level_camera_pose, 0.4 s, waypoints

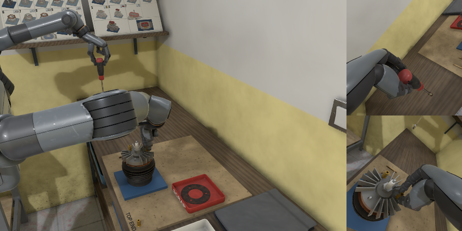R -104 567 930, -1 100 1, -35 -1 94, 0, tips 16 36 124, 24 57 125, 6 45 64, -13 42 58. L -343 339 1293, 0 100 0, -99 0 -12, 20, tips 16 -28 124, 25 -67 125, 6 -60 123, -14 -43 57. Base. Camera 738, -1 43 90, 100 2 0
R474642482499600501465499594000t500500500i500500500m500500500r500500500 L414585573500600500401500488020t500500500i500500500m500500500r500500500 B500500500

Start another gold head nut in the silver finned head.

R474641483499600501465499594000t502508498i499493498r500499501 L414585573500600500401500488005t503486496i499513496m499502499
